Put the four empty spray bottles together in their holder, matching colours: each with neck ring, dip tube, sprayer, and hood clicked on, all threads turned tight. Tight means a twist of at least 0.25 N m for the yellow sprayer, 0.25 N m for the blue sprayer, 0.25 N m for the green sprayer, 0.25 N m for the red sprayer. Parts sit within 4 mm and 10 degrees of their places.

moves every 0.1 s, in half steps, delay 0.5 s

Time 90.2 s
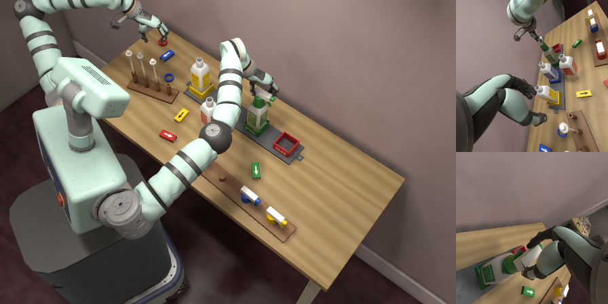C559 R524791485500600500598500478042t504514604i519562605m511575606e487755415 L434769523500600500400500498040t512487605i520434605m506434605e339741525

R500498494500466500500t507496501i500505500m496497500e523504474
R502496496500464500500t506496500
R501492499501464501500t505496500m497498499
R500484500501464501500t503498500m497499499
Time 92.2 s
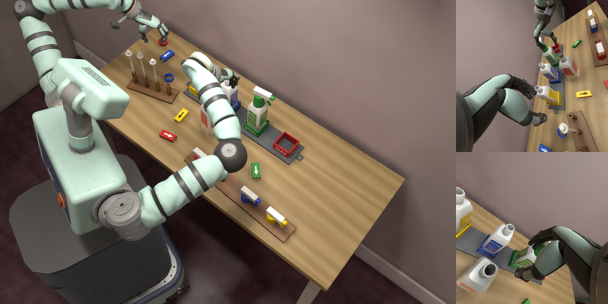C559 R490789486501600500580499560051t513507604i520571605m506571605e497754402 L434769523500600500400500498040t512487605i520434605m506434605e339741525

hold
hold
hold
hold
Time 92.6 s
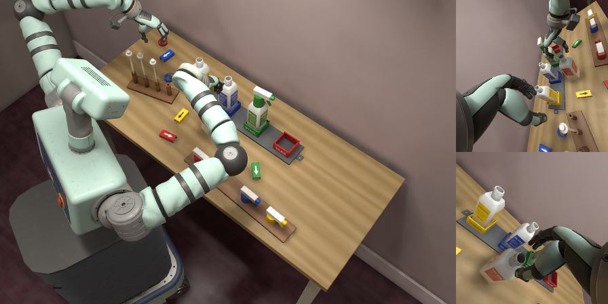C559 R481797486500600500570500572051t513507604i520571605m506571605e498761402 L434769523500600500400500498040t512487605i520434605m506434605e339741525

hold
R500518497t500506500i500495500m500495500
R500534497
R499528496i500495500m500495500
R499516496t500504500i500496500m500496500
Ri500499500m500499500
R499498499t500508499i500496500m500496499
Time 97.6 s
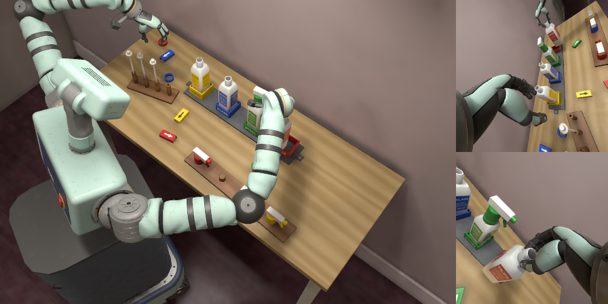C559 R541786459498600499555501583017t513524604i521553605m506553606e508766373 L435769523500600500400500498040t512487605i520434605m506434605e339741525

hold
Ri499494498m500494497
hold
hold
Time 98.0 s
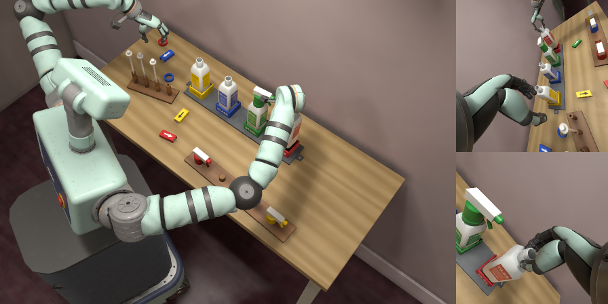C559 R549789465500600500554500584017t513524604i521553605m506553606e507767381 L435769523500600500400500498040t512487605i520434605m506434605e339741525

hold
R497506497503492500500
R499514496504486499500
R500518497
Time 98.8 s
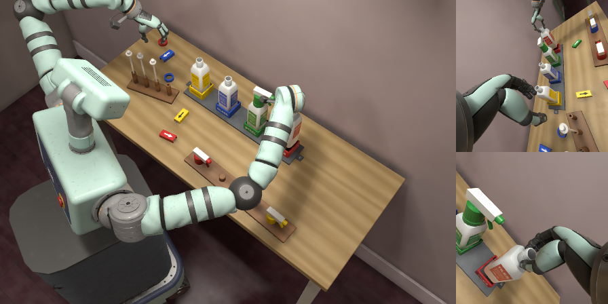C559 R548790465500600501552499585018t513523604i520554605m506553605e507768380 L434769523501600500400501498040t512487605i520434605m506434605e339741525

R499522499
R500514497
R499506496
R497500497
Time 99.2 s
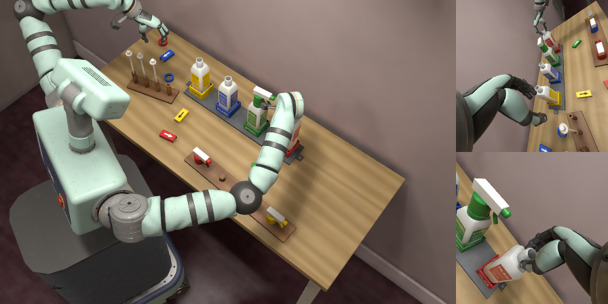C559 R548796465501600502549498587018t513523604i520554605m506553605e507772379 L435769523500600500400500498040t512487605i520434605m506434605e339741525

hold
hold
Rt501509498i499496499m500496499 L485520492500512500500t501503500i500497500m500498501
R500500497t500503500i500499500m500499500 L470544487500522500500t501508500i500492500m500492501
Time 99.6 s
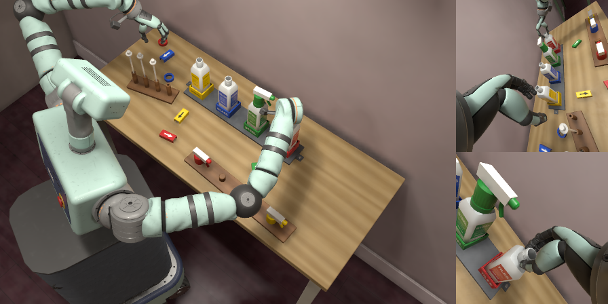C559 R549801465500600502548498588018t513523604i520554605m506553605e507775379 L435769523500600500400500498040t512487605i520434605m506434605e339741525

Rt500499500i500501500m500501500 L458556484500526500500t500509500i500491500m500491500
R497498497t500499500i500501500 L453562483500530500500
R497496497t500498500i500502500m500502500 L451570482500532500500
R499490499t500498500i500502500m500502500 L451572482501534501500
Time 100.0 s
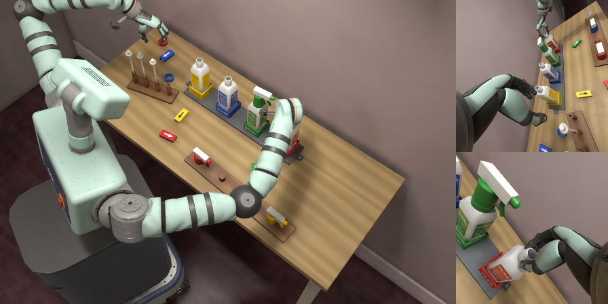C559 R548802465500600502548498588018t513523604i520554605m506553605e507776379 L434770523500600500400500499040t512487605i520434605m506434605e339741525

R500474497t500495500i500506500m500507500 L450572483501534501500
R497456494t500492500i500509500m500510500 L449572482500534503500
R487448479 L450572480500534503500
R475444463 L450572480500534500500
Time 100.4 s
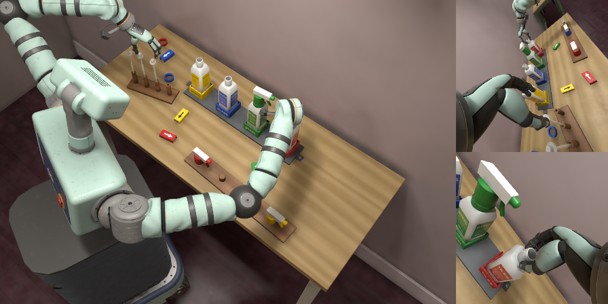C559 R548802465500600502548498588021t513521605i520555605m506555605e507776379 L425783520501600500402501520057t512496605i520425606m506425605e331734516

R464450441 L450572480500534500500
R453456424 L450572480501536501500
R447462416499500501500 L451572482501536501500
R445464415 L451572482501534501500
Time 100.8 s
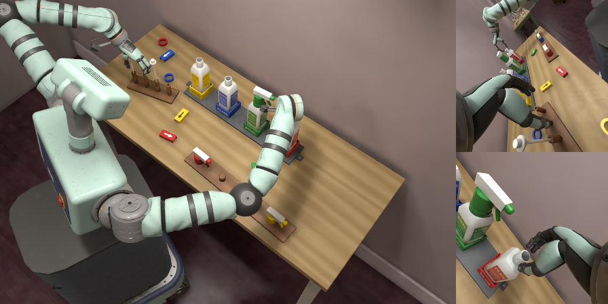C559 R548796464501600502548498588035t512515605i520563606m506563605e507773379 L414800516500600500410500544059t512496605i520425606m506425605e327735513

R445464415 L454570482501532501500
R444462413498500504500 L460566485501530501500
R444464413 L468558488501526501500
R445464412 L479546492501520501500
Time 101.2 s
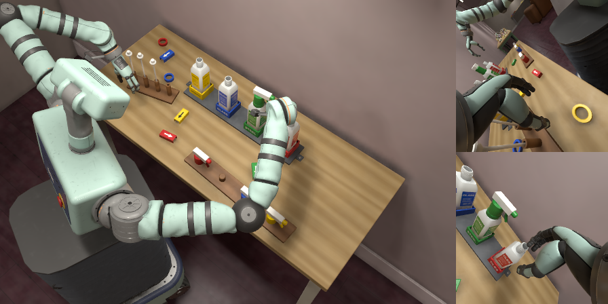C559 R539786451501600502548497588040t512513605i520565606m506566605e509769366 L404817512501600500425501566059t512496605i520425606m506425605e326738514

R445464412497500503500 L488524495500512500500
R445464415 L496504498
R447466416
R449470422
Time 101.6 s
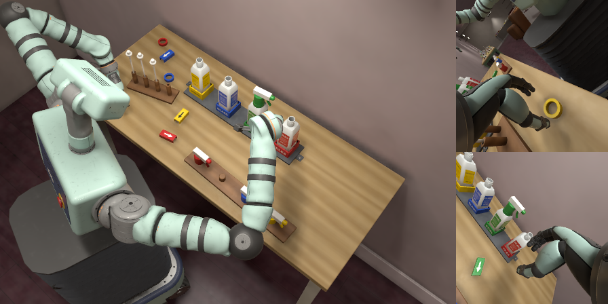C559 R527778433501600502548498588040t512513605i520565606m506566605e506764346 L394833509500600500443500582059t512496605i520425606m506425605e329742519

R458484435
R470498452
R484500474
R495498491499500501500
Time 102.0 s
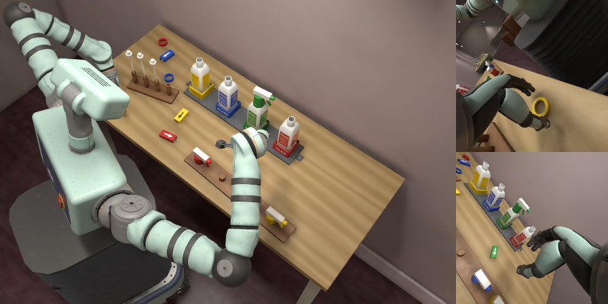C559 R516771414501600501548499588040t512513605i520565606m506566605e498756328 L392838509500600499449501586059t512496605i520425606m506425605e331744522

R499498499
hold
hold
hold
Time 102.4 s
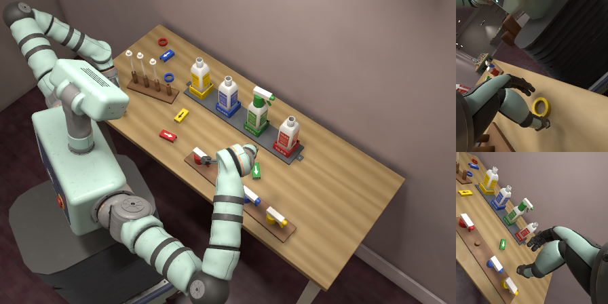C559 R508769402500600501548499588040t512513605i520565606m506566605e485750313 L392838509500600500449500586059t512496605i520425606m506425605e331744522

hold
L499498499
hold
hold
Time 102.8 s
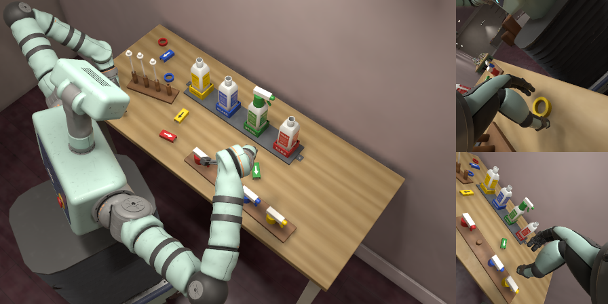C559 R508769402500600500548500588040t512513605i520565606m506566605e485749313 L393838509500600500449500586059t512496605i520425606m506425605e331744522

hold
hold
L500498500
R497500500
L500496500
R499498499
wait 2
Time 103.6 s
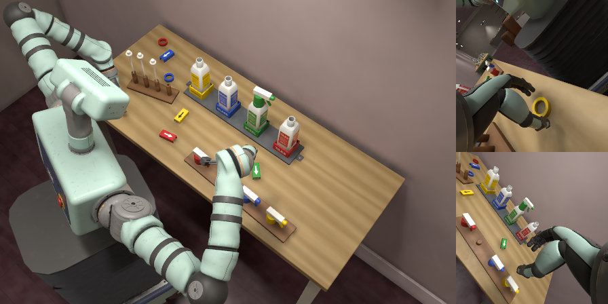C559 R508769402500600500548500588040t512513605i520565606m506566605e485749313 L393838509500600500449500586059t512496605i520425606m506425605e331744522

L499510499t500496500i500505500m500506500
L500522500t500490500i500510500m500511500
L500518500t500489500i500511500m500512500
L499508499503500500500t500490500i500511500m500510500
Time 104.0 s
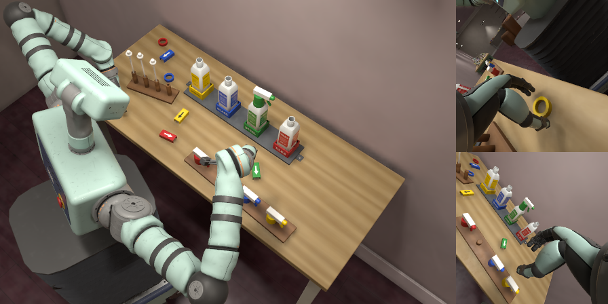C559 R507769402500600500548500588040t512513605i520565606m506566605e485749313 L393838509500600500449500586059t512496605i520425606m506425605e332744522

Lt500497500i500505500m500505500
Lt500501500i500501500m500501500
Lt501496499i500502499m500502499
L500494500t501489498i499504499m499504499
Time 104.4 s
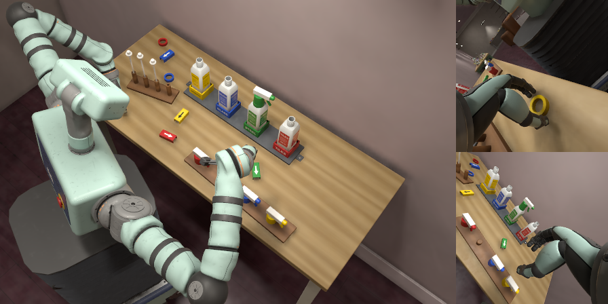C559 R507769402500600500548500588040t512513605i520565606m506566605e485749313 L393841509500600499449501586045t512490605i520432606m506432605e333746524

L500478500500498500500t501486497i499507498m499505498
L503460500500496500500i499507499
L513444502500492500500t501487498i500509499m500507499
L525432504500490500500m500507499
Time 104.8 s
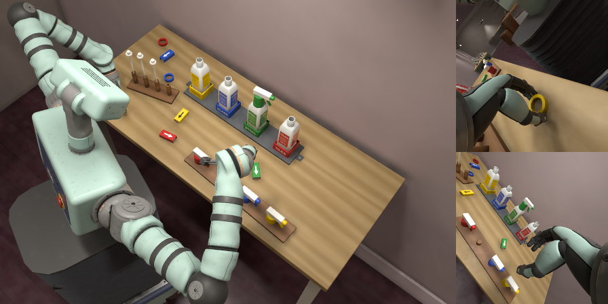C559 R507769402500600500548500588040t512513605i520565606m506566605e485749313 L393842509500600501449499586036t512487605i520438606m506438605e333746524

L536422508499488499500
L546416512499488499500
L553414514500486500500
L557412513500486500500
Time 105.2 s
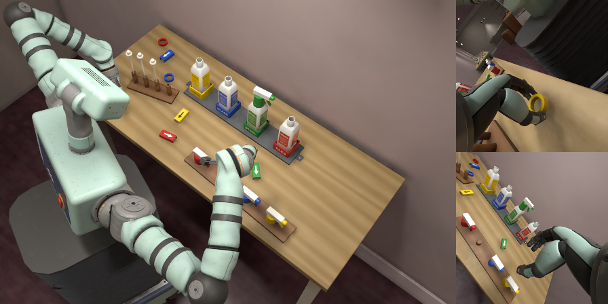C559 R507769402500600500548500588040t512513605i520565606m506566605e485749313 L394836509500600501447499585033t513484604i520438605m505439605e331744522

L559412515499486499500
L560412516499484499500
L562414515499484499500
L567420515499486499500
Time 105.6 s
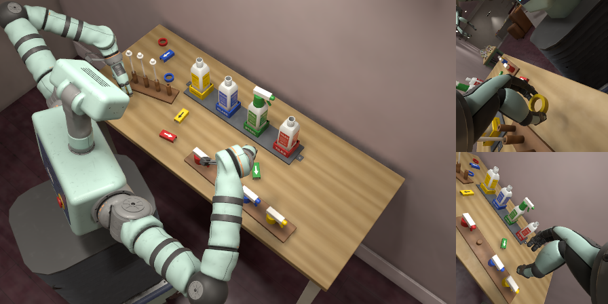C559 R507769402500600500548500588040t512513605i520565606m506566605e485749313 L403819512500600501439499580033t512485604i521439606m505440605e329741518

L578438519501486499500
L588458523501484499500
L595476525499484499500
L601492525499484499500e594536545
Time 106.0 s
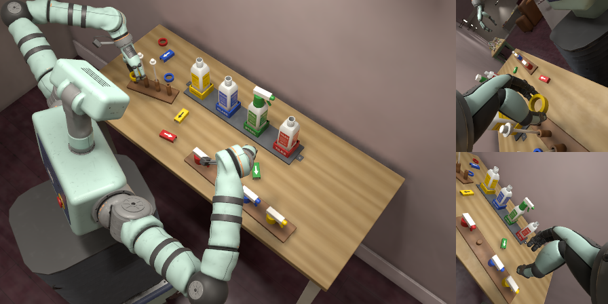C559 R507769402500600500548500588040t512513605i520565606m506566605e485749313 L416800515499600500431499572033t512485604i521439606m505440605e331741520

L602500524501484499500e596532535
L601500523503486497500e596532527
L596504524501486499500e594528518
L589508522501486499500
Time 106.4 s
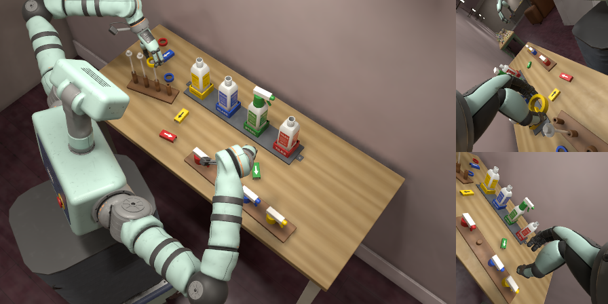C559 R508769402500600500548500587040t512513605i520565606m506566605e485749313 L434789520499600500423499564033t512485604i521439606m505440605e343747530

L571516517503488497500
L550520511503492497500
L525514507501496499500
hold
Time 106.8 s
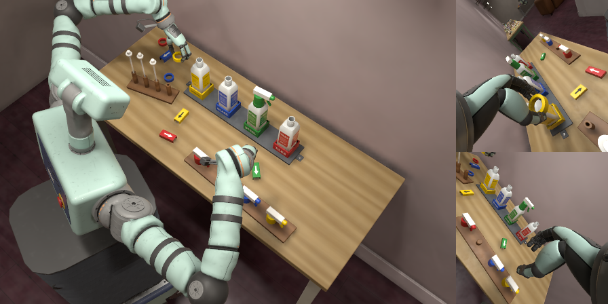C559 R508769402500600500548500587040t512513605i520565606m506566605e484749313 L456789525499600500417499555033t512485604i521439606m505440605e363755538

hold
hold
L499498499
hold
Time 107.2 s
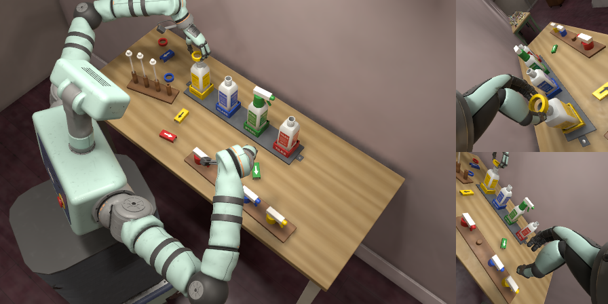C559 R508769402500600500548500587040t512513605i520565606m506566605e484749312 L470793529499600500413499549033t512485604i521439606m505440605e378759539

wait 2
L499502499
L500510500
L500514500
L499516499
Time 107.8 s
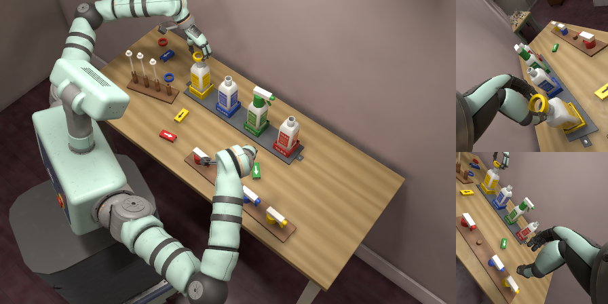C559 R508769402500600500548500588040t512513605i520565606m506566605e484749312 L470793529500600500413499549033t512485604i521439606m505440605e379759539

L499524499
L497530500
L496526498
L496518498
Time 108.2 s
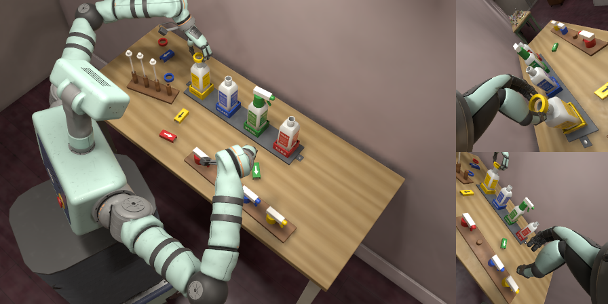C559 R507769402500600500548500588040t512513605i520565606m506566605e484749312 L470795529499600500413499549033t512485604i521439606m505440605e379760539

L499508499
hold
hold
hold
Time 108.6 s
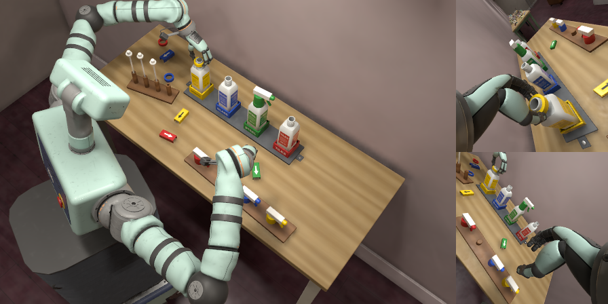C559 R508769402500600500548500588040t512513605i520565606m506566605e484749312 L471801529500600500413499549033t512485604i521439606m505440605e379762539

L497498500t500493499i499504499m500503499
Lt499500500i500501500m500501500
Lt500501500i500499500m500499500
Lt500501500i500498500m500498500
L499494499t501501500i500497500m500497500
L499488499t500502500i500497500m500497500
L499472499t500507500i500491500m500491500
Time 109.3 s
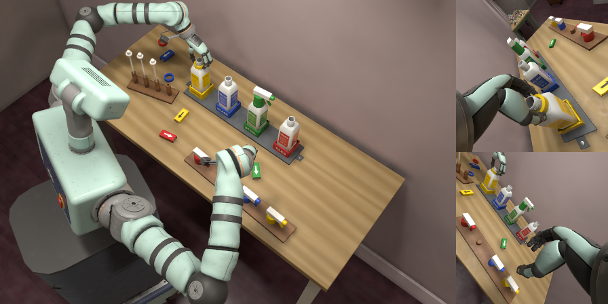C559 R508769402500600500548500588040t512513605i520565606m506566605e484749312 L470803529500600501413499549033t512486604i521439606m505440605e379764539

L496456501t500510500i500488500m500488500
L484444506500502500500t501507500
L467444514500506500500
L440464526500510500500i499499500
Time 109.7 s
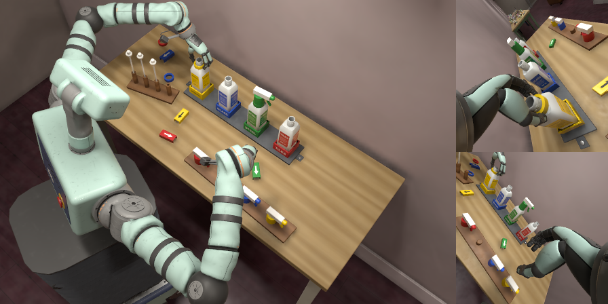C559 R508769402500600500548500588040t512513605i520565606m506566605e484749312 L470803529500600501413499549037t512488605i521437606m505438605e379763539

L421494538500510500500
L424536538500510500500
L435570532499512501500e451510499
L448588525499512501500e466514498
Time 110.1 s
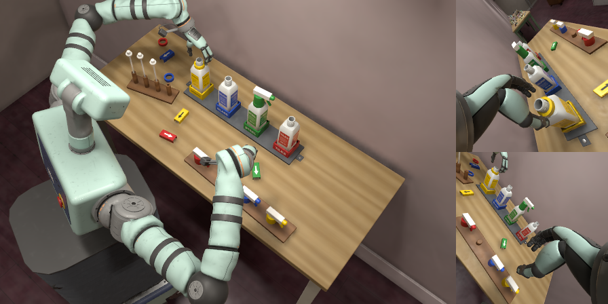C559 R508769402500600500548500588040t512513605i520565606m506566605e484749312 L469795530500600501413499549057t512496605i521426606m505426606e378760539

L455594522500512500500
L458594519500512500500
L458592519500510500500
L462590518500510500500
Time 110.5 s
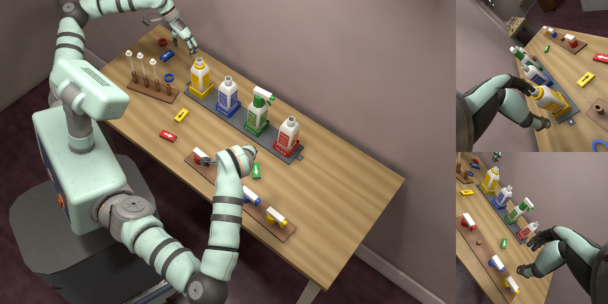C559 R507769402500600500548500588040t512513605i520565606m506566605e484749312 L455794537500600501417500555059t513497605i520425606m505425605e366759539

L467586514500510500500
L477572510501508501500
L484556506501506501500
L493530501
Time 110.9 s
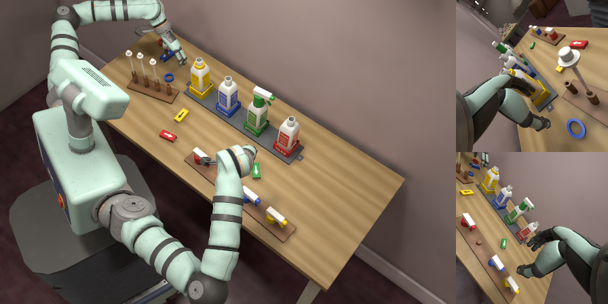C559 R508769402500600500548500588040t512513605i520565606m506566605e484749313 L445815543500600500422500563059t513497605i520425606m505425605e359763538

hold
hold
hold
hold
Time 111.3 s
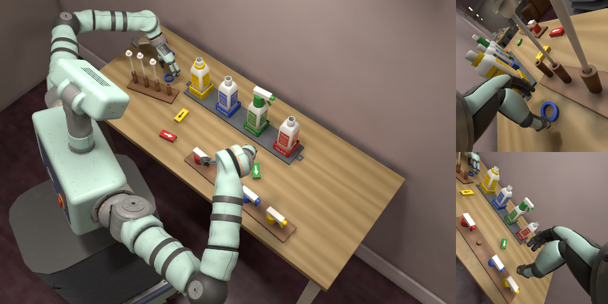C559 R507769402500600500548500588040t512513605i520565606m506566605e484749313 L438834546500600500427500568059t513497605i520425606m505425605e358770539

hold
hold
L499510499t500495500i500504500m500506500
L496520498t500489500i500509500m500511500
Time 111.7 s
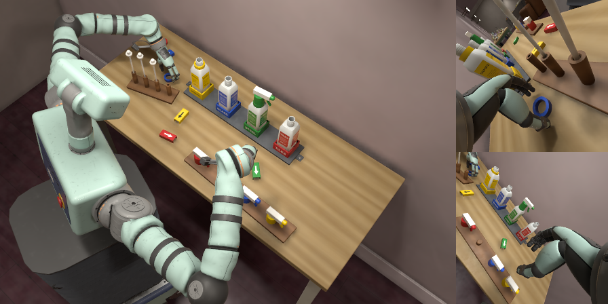C559 R507769402500600500548500588040t512513605i520565606m506566605e484749313 L437838547500600500428500569059t513497605i520425606m505425605e358772539

L496516498t500488500i500510500m500512500
L499506499t500489500i500510500
L499502499t500497500i500505500m500506500
L499498499t500501500i500501500m500501500
Lt500496499i500502499m500503499
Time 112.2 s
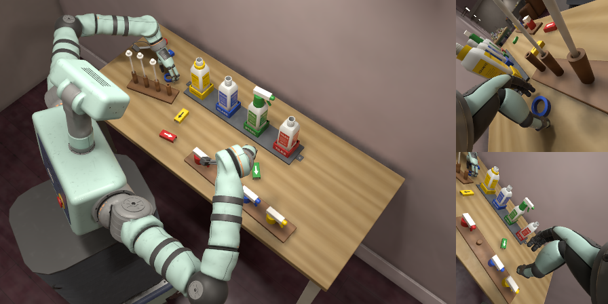C559 R507769402500600500548500588040t512513605i520565606m506566605e484749313 L437840547500600500428500569054t513494605i520427606m505428606e358772539

L499494499t500489498i500504499m500505498
L499478499t500487498i500505499m500506498
L500456497501496499500e497474500
L506434495501492499500t501487498i499507499m500509498
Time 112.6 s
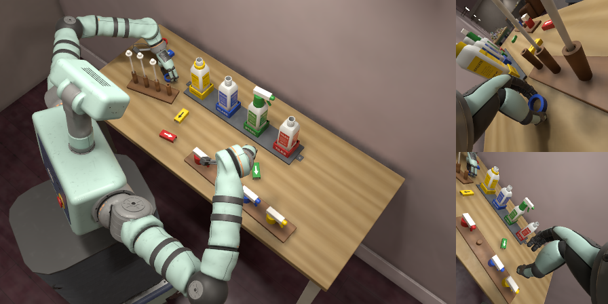C559 R507769402500600500548500588040t512513605i520565606m506566605e484749313 L437842547500600500428500569036t513486605i520437606m505437606e359774539

L512420489500490500500
L522410483500486500500t501486497
L534404475499484499500t501488498i500505499m500507498
L541402471499484499500t501490498i500504499m500506498
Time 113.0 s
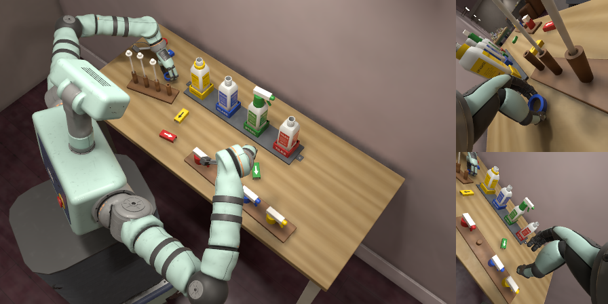C559 R508769402500600500548500588040t512513605i520565606m506566605e484749313 L437839547500600500428500569033t513484604i520438605m505438605e358773539

L546404467499486501500
L550404466500484500500
L553408463500484500500m500506499e538478501
L557418459499484499500
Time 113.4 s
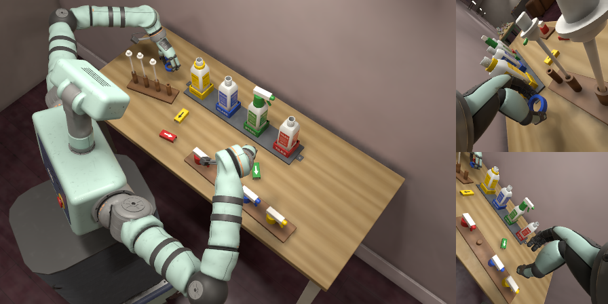C559 R507769402500600500548500588040t512513605i520565606m506566605e484749313 L441822544500600501421500562033t513484605i520439605m505438605e356765538

L568432453499484499500
L578460446500484500500
L587484441500484500500
L591496440499484499500t501487498i499505499m499507498
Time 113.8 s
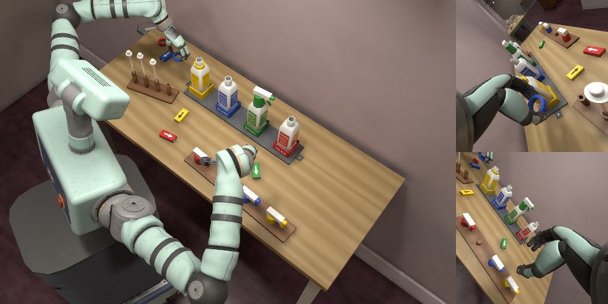C559 R508769402500600500548500588040t512513605i520565606m506566605e485749313 L452801537500600501415500552033t513485604i520439605m505439605e360760538

L590500438500484497500t501486497i499506499m499508497
L585500440500484497500
L580502445500484497500m500508498
L565512455501488499500
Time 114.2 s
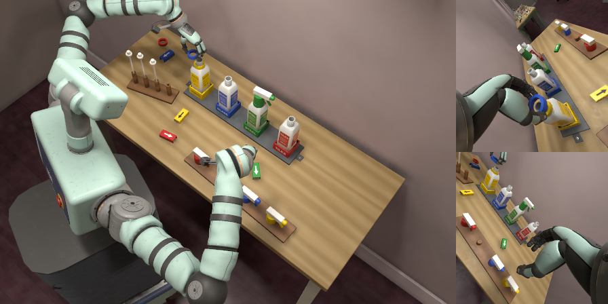C559 R507769402500600500548500587040t512513605i520565606m506566605e484749312 L468789526499600500409499541033t513485604i520439605m506438606e373757539

L544518468501492499500
L521514484500494497500
L504504496t500488498i499505499m500507498
Lt500490498i499504499m500506498
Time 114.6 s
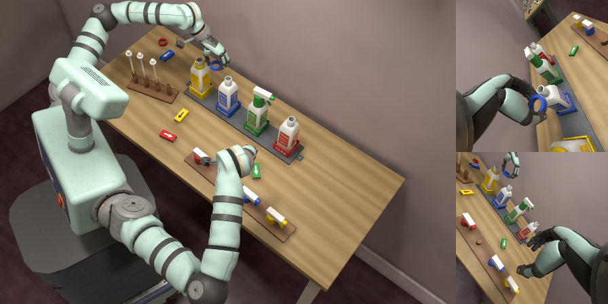C559 R508769402500600500548500587040t512513605i520565606m506566605e484749312 L488790513500600500405500530033t514485604i520439605m505439605e393757536

hold
hold
Li500504500
hold
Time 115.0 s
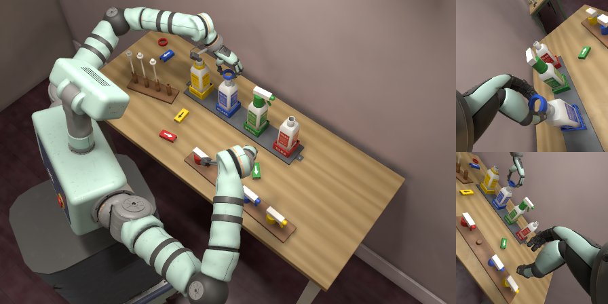C559 R508769402500600500548500588040t512513605i520565606m506566605e484749312 L496793507500600500403500524033t514484604i520439605m505439606e403758532

hold
hold
hold
hold
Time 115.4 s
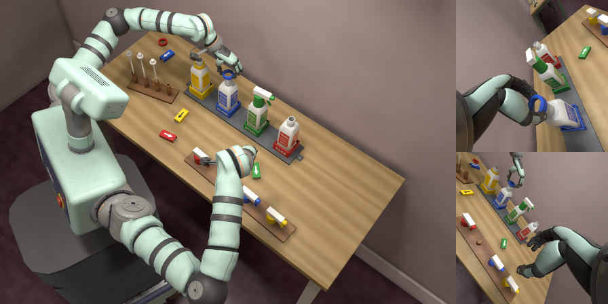C559 R508769402500600500548500587040t512513605i520565606m506566605e484748312 L496793507501600500403501524033t513485604i520439605m505439605e403759532

L496496501
hold
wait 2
L499504499499500501500
L497512497497500503500e504502499
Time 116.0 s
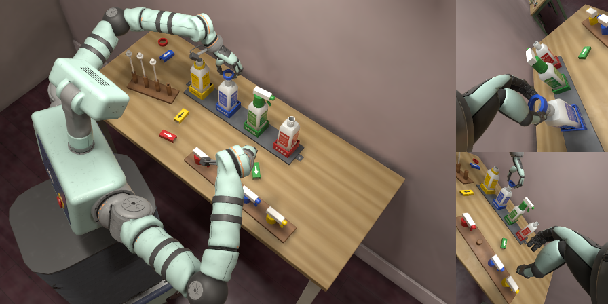C559 R508769402500600500548500588040t512513605i520565606m506566605e484748312 L496793508501600500403501524033t513485604i520439605m505439605e403759532

L496516498
L497518500
L497524500
L497530500
L497526500
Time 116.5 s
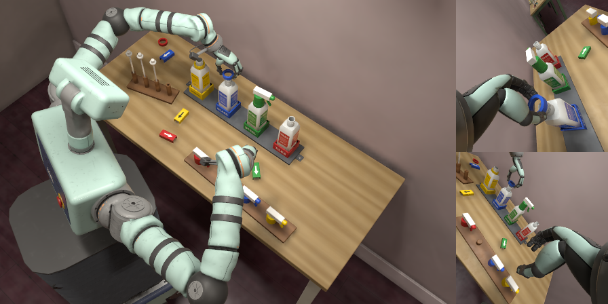C559 R508769402500600500548500588040t512513605i520565606m506566605e484748312 L496793508500600500403500524033t513485604i520439605m505439605e403759533

L497518500
L499508499
hold
L497498500
